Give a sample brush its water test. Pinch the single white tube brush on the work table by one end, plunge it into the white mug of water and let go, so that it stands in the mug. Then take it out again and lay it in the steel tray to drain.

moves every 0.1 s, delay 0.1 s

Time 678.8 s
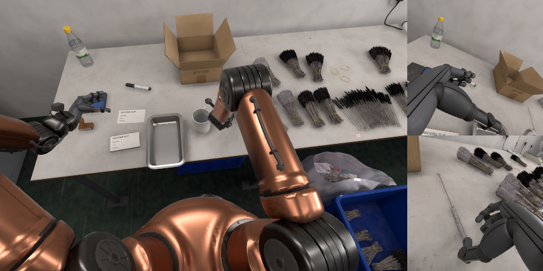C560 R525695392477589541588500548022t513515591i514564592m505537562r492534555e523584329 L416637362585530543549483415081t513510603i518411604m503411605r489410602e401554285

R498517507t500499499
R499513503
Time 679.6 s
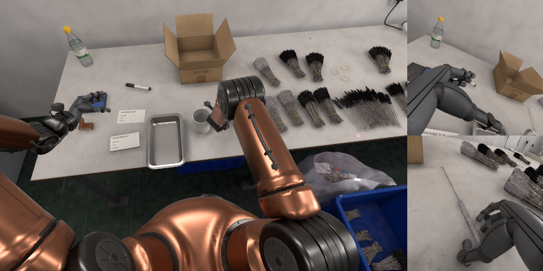C560 R525702395478588541588500548025t513513590i513565592m505537562r492534555e522594330 L416637362585530543549483415081t513510603i518411604m503411605r489410602e401554285

Ri500495500
Ri500495500
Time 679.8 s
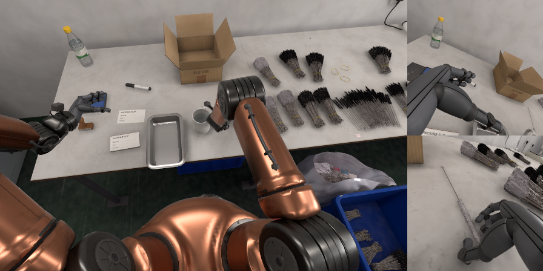C560 R525702395477588541588500548020t513516590i514561591m505537562r492534555e522594330 L416637362585530543549483415081t513510603i518411604m503411605r489410602e401554285

Ri501495500
Rt501502500i501495500
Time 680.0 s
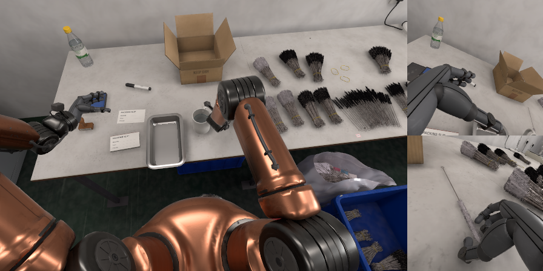C560 R524702395477588541588500548018t513517590i514559592m505537562r492534555e522594330 L416637362585530543549483415081t513510603i518411604m503411605r489410602e401554285

Rt501504500i501495500
Rt501504500i501495500
